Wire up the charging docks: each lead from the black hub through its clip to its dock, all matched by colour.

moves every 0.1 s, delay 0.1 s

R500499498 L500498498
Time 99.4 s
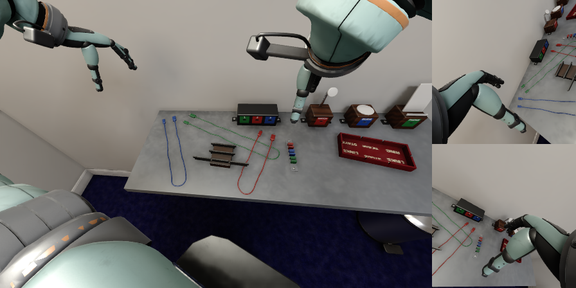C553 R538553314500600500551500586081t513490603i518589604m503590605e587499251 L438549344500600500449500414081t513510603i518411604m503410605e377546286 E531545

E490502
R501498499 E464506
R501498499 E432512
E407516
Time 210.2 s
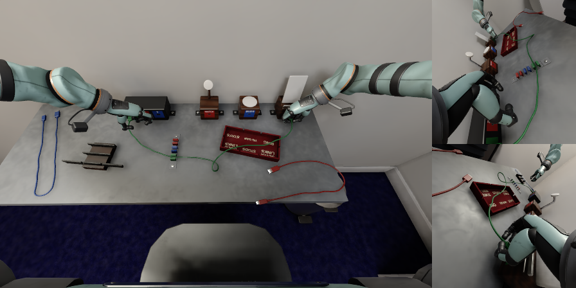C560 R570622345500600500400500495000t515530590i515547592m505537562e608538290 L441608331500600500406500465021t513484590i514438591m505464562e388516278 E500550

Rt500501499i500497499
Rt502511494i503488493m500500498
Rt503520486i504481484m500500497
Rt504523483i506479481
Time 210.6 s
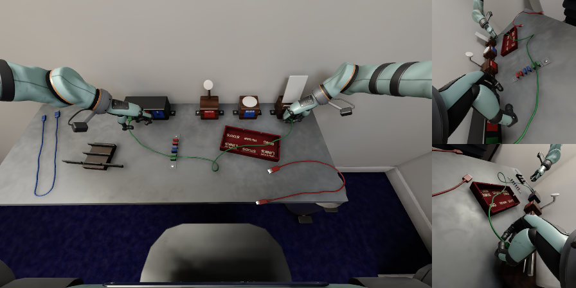C560 R570622345500600500400500495000t515532590i516544591m506536561e608538290 L441608331500600500406500465021t513484590i514438591m505464562e388516278 E500550

Ri505480482m500500497
Ri505480483
Rt503522485m500500497
hold
hold
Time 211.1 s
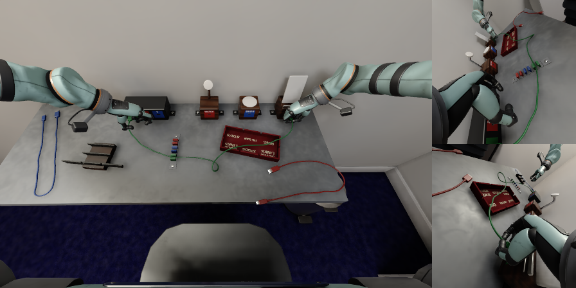C560 R570622345500600500400500495000t515533589i516544591m506537556e608538290 L441608331500600500406500465021t513484590i514438591m505464562e388516278 E500550

R500498500m500500498
R500499501
R499499503500500499500
R499499504m500501498
R500498506500500500500
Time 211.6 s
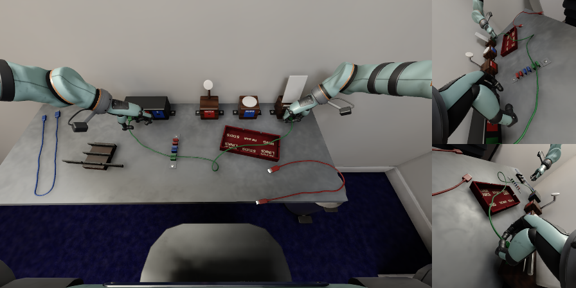C559 R570622346500600500400500495000t515533589i516544591m506537554e607538291 L441608331500600500406500465021t513484590i514438591m505464562e388517279 E500550

R500498507
R500499507
R499498508
hold
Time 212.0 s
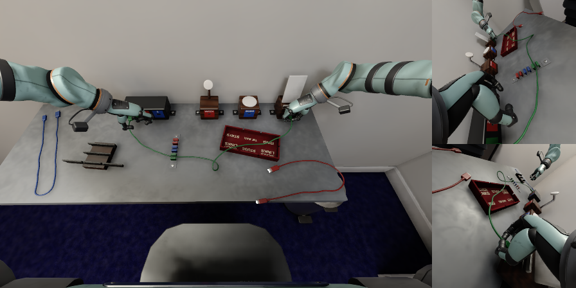C559 R570622348500600500400500495000t516533589i516544591m506538553e606539293 L441608331500600500406500465021t513484590i514438591m505464562e388517280 E500550

hold
R500498503
R500498499
R499498499
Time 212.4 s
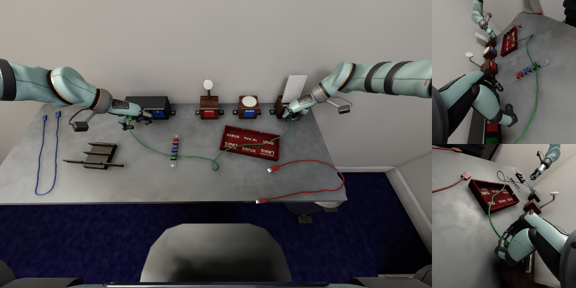C559 R570622347500600500400500495000t517533589i516544591m506538553e607539292 L441608331500600500406500465021t513484590i514438591m505464562e388517279 E500550

hold
hold
hold
R500498500t502522484
